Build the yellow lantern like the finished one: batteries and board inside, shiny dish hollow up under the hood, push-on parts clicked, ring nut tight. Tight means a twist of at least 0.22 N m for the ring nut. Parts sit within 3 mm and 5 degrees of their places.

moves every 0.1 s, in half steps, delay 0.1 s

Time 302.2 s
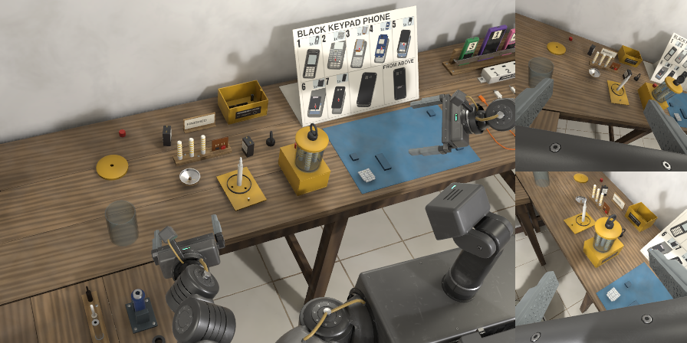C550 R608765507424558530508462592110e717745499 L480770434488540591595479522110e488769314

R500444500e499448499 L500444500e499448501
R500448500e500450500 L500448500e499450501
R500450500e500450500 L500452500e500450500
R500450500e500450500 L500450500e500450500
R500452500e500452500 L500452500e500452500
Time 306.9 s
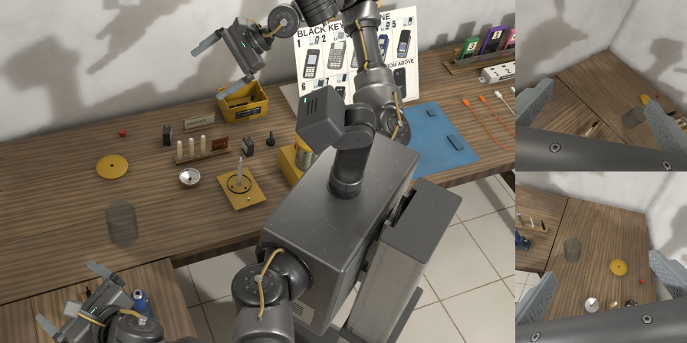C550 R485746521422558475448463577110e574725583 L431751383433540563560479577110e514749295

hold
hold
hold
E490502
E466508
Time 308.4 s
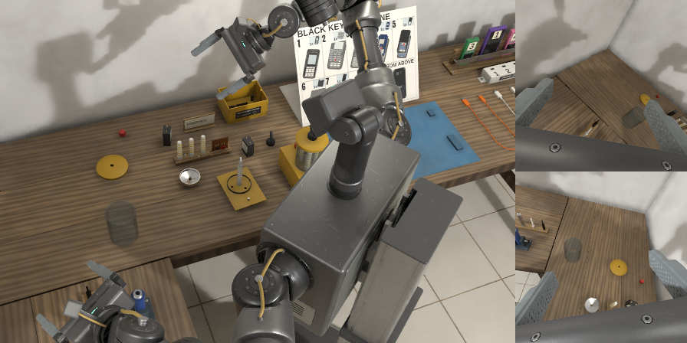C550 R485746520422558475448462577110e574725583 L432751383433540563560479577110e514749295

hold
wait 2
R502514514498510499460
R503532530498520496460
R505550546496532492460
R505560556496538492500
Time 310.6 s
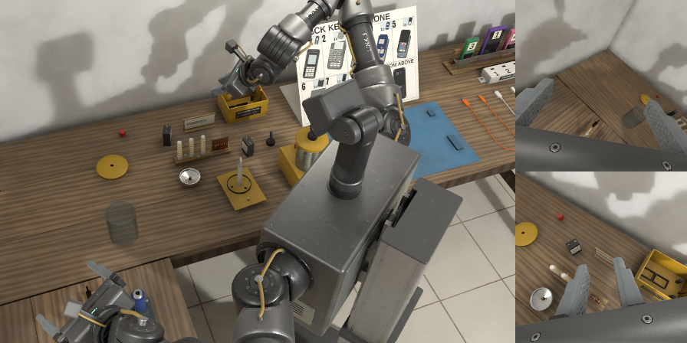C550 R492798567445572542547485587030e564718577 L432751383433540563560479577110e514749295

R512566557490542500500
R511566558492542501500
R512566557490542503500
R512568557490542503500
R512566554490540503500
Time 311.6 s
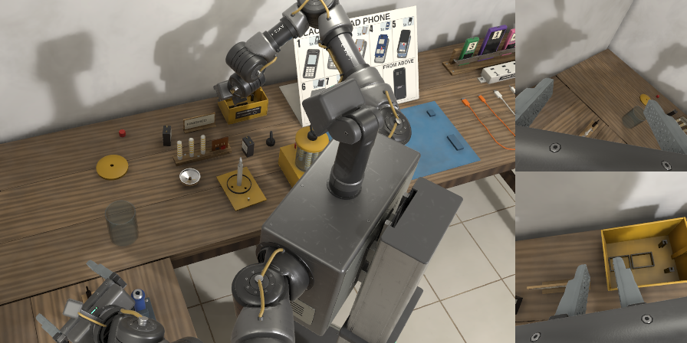C550 R497828592476579557591499540030e553738582 L432751383433540563560479577110e514749295

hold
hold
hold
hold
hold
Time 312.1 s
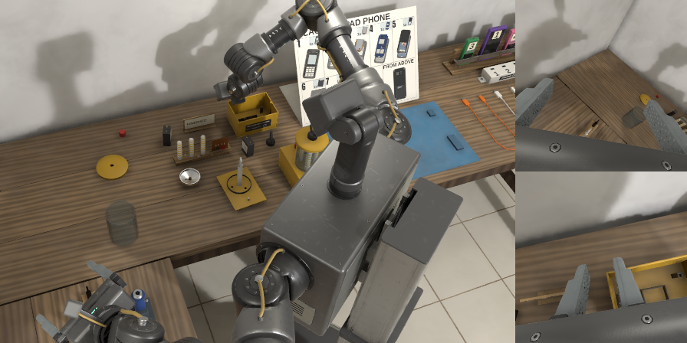C550 R497829593477579557593500537030e553738582 L432751383433540563560479577110e514749295

R512500481492500497500
R524500461485498494500
R534500441477498490500
R539500434476498489500
R533500442480500490500
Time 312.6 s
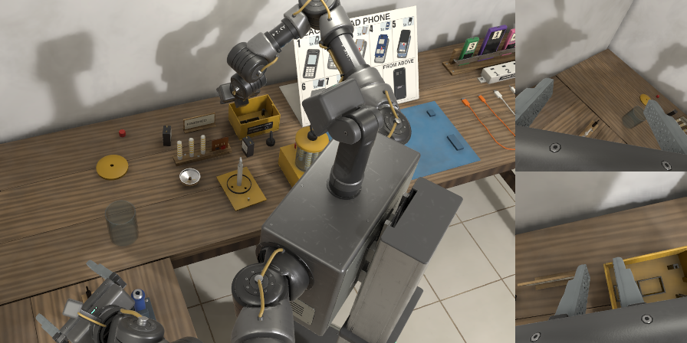C550 R502829586480585548592500538030e556736582 L432751383433540563560479577110e514749295

R524502458486500492500
R511502478491500496500
hold
hold
hold
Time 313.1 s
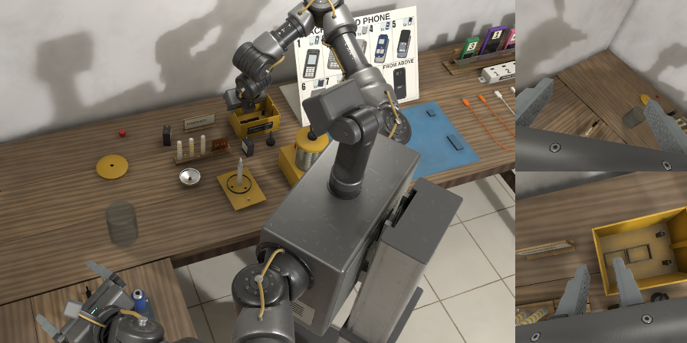C550 R506830578483590540592500539030e557736583 L432751383433540563560479577110e514749295

R498518503
R495536506500498500500
R496546509
R496542509
R497538508
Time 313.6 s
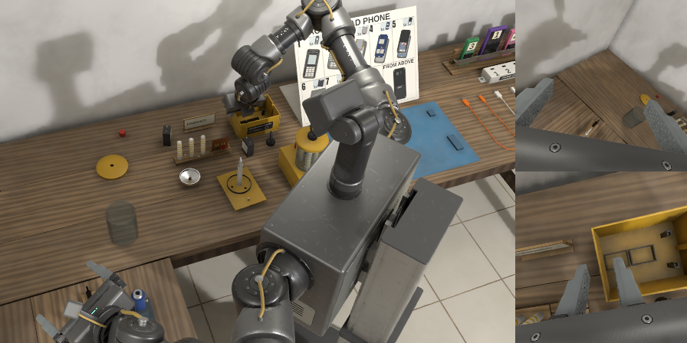C550 R505836580483590540592500539030e556741584 L432751383433540563560479577110e514749295

R498532506
R499520504502500501500
hold
R500502500
hold
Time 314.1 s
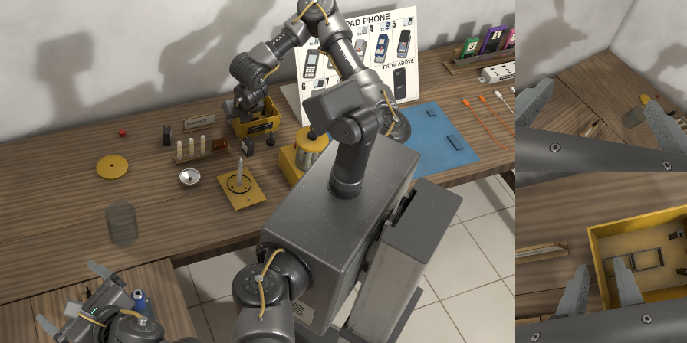C550 R504841581483590541592500539030e555745584 L432751383433540563560479577110e514749295

hold
R500498500500500500470
hold
R500500500
hold
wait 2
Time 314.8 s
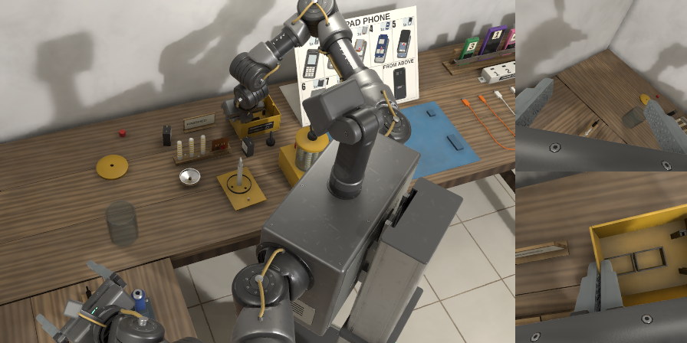C550 R504841581483590541592500539002e555745584 L432751383433540563560479577110e514749295

R500484500
R498458499500498500500
R494434488500488500500e518448493
R489422474500474500500
R484424461501462498500
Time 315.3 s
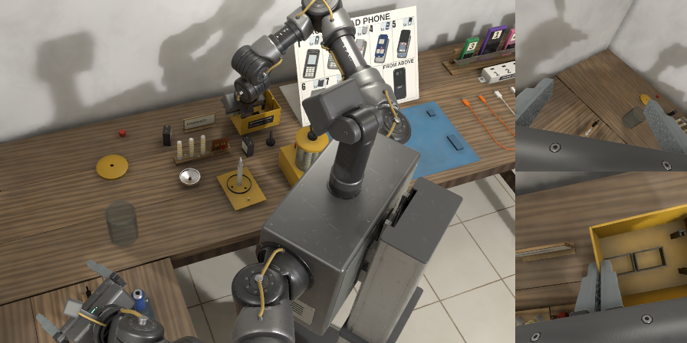C550 R503831579479590539589500546002e558737583 L432751383433540563560479577110e514750295

R482430457501458498500
R482438457500458500500
R482440457500458500500
R482442454500458500500
R480446450500456500500
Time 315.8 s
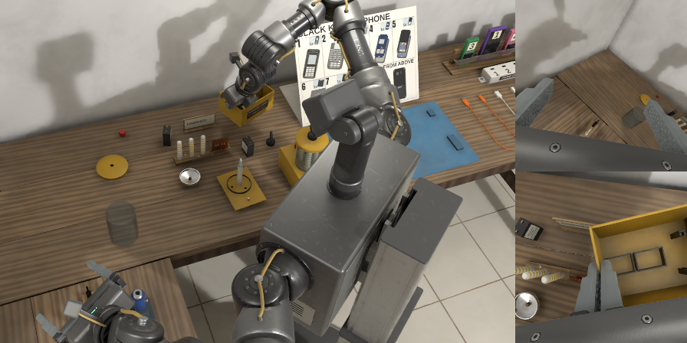C550 R499816568467590530567500574002e564729582 L432751383433540563560479577110e514750295

R480452447498456499500
R480458447498458499500e509474492
R479462444500458500500
R477468440500458500500
R478476436500456500500
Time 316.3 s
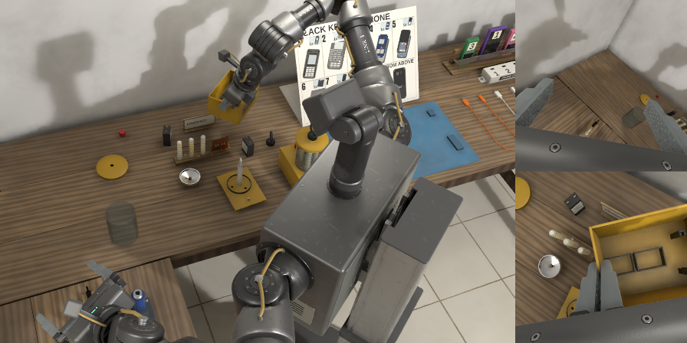C550 R494806555459590516537500593002e566724581 L432751383433540563560479577110e514749295

R478482433500458500500
R477488430500456500500
R476492429500458500500
R475496426500458500500e466496485
R475500426500458500500e464496485
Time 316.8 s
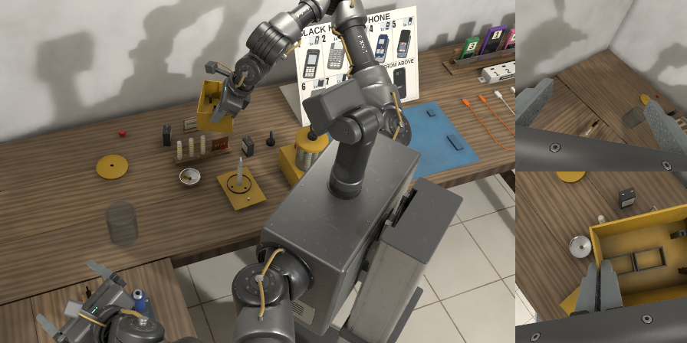C550 R488803538456590501502500600002e560723579 L432751383433540563560479577110e514749295

R477504428500456500500e462504487
R478508429500458500500e462510491
R480516433500458500500e458512486
R481520436502458501500
R483526440499458502500
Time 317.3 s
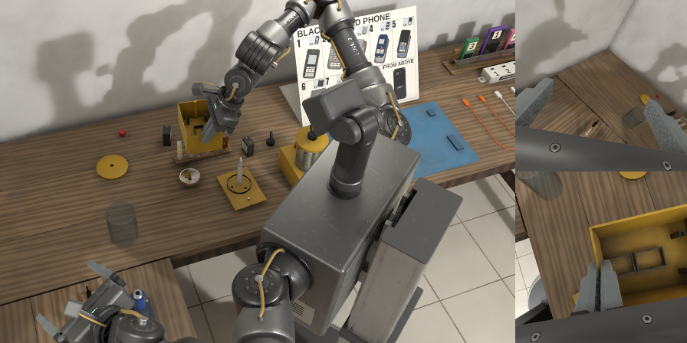C550 R483806522459590486467500594002e550725575 L432751383433540563560479577110e514749295

R484530441499458502500
R485538446500458500500
R486544449500456500500
R489550452500456500500
R489554454500458500500
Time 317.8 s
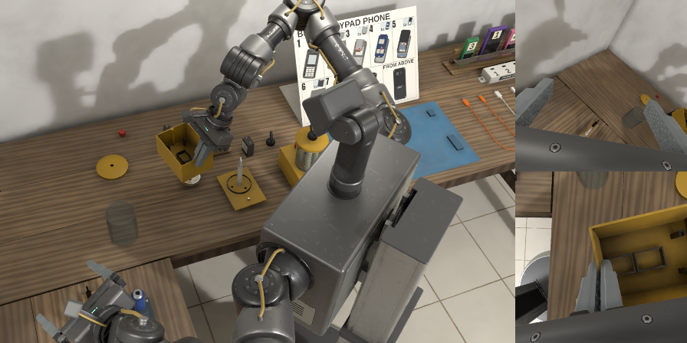C550 R479816508467590471436501576002e540734573 L432751383433540563560479577110e514749295

R490558457502458501500
R491560458500458503500e458542483
R493560460499458502500
R492558461500460500500
R492556467500464500500
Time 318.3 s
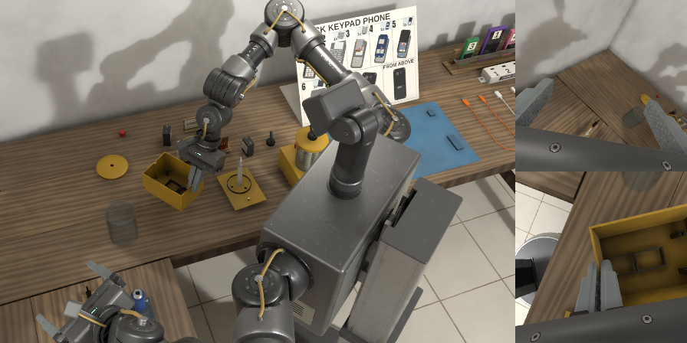C550 R477830498479590461413501550002e529745569 L432751383433540563560479577110e514749295

R494552475502474501500
R498544486
R501532496502496501500
R502520501
R500512500
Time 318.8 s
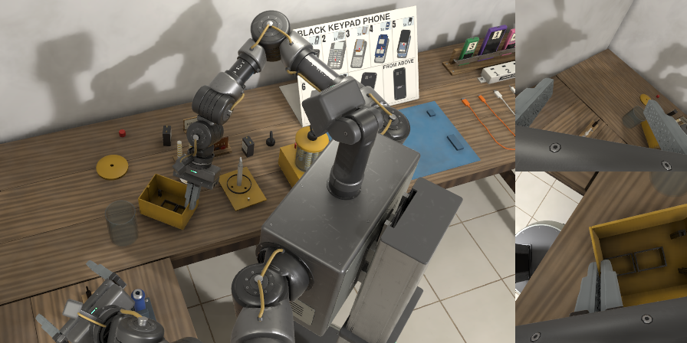C550 R476840495484590460408501539002e524752566 L432751383433540563560479577110e514749295

R500508500499500502500
hold
hold
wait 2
R500500500500500500520
hold
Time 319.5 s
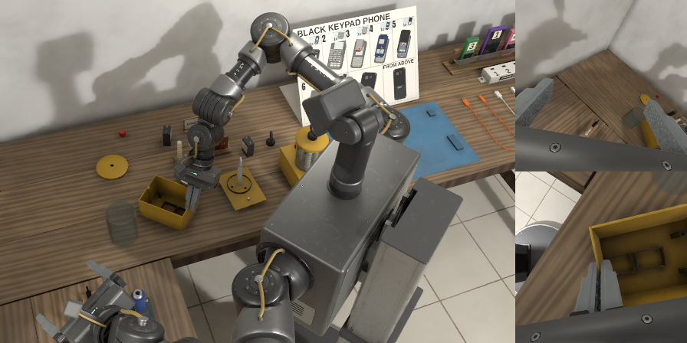C550 R476841495483590459408500539002e525753566 L432751383433540563560479577110e514749295

hold
hold
hold
hold
R500474500500500500520
R499448502500502500500
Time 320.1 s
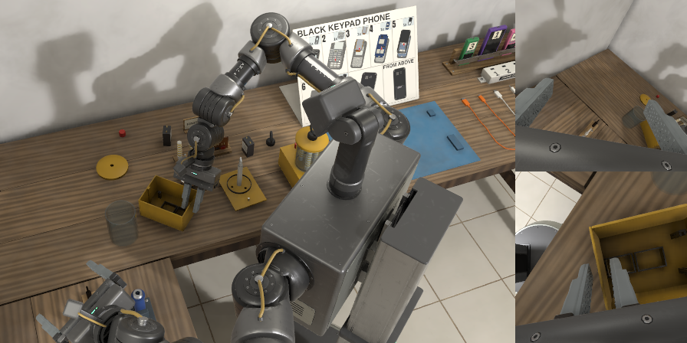C550 R476841495483590459408500538029e525752567 L432751383433540563560479577110e514749295

R497428508500510500500
R494432515500520500500e521446506
R488448526500530500500
R485468534500538500500
R484482535498542499500
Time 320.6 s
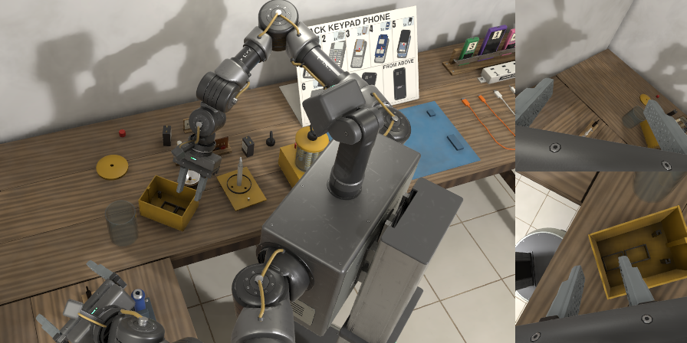C550 R475827498477590462414500551042e529742568 L432751383433540563560479577110e514749295

R485486536500544500500
R485486536500544500500
R484488538501544498500
R484488538500544500500
R484490538500544500500
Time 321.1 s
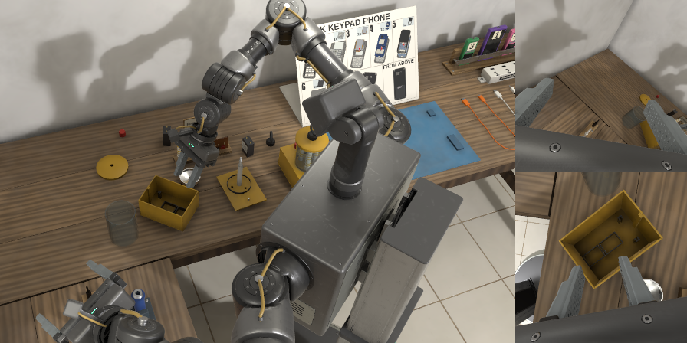C550 R471824507466590472438501578042e533740570 L432751383433540563560479577110e514749295

R486492539500544500500
R486494539500542500500
R486496539502542501500e496484489
R486496539503542500500
R486498539501544498500
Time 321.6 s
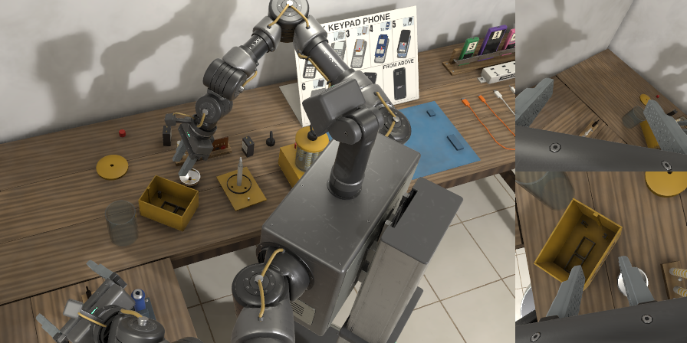C550 R467822516458590486470500595042e533737569 L432751383433540563560479577110e514749295

R486498539500544500500
R486500542500544500500
R487500540502542501500
R487500540500542500500
R487500540500544500500
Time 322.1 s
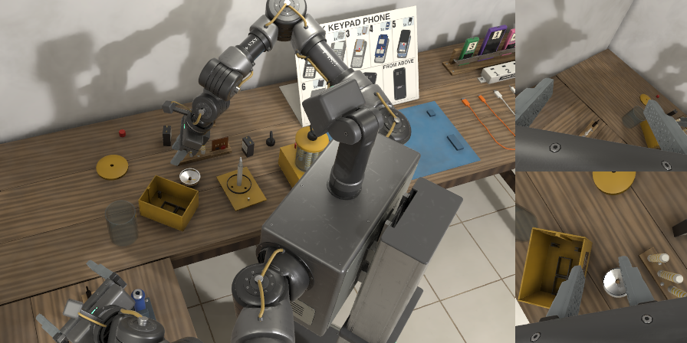C550 R464822526456590502505500600042e531736567 L432751383433540563560479577110e514749295

R489500542500544500500
R488502539503542500500
R488502539503542500500
R488502539500544500500e480492477
R491504538500544500500
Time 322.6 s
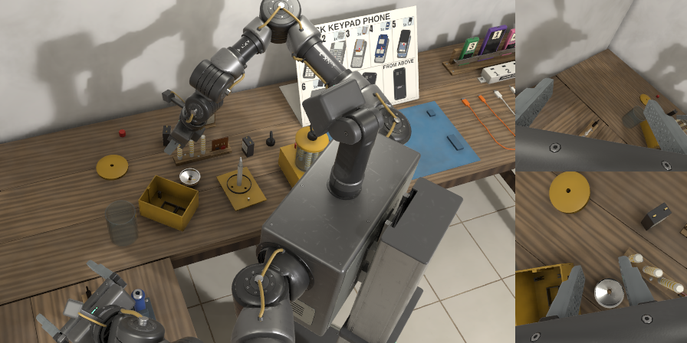C550 R461822536460590518540500592042e526735563 L432751383433540563560479577110e514749295

R493506540500544500500
R492508537500542500500
R491508538500544500500
R490508537501544498500
R492510537503544500500e474500471
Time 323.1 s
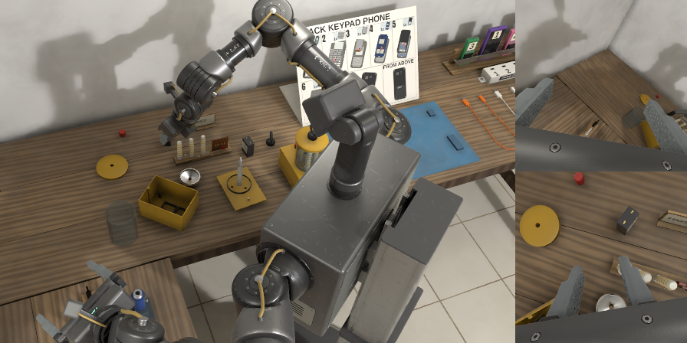C550 R459824545469590530570500571042e521736558 L432751383433540563560479577110e514749295

R492510537502542501500e474492465
R492510534502542501500
R492510534500542500500
R493514532500544500500
R495516534500542500500e474508468
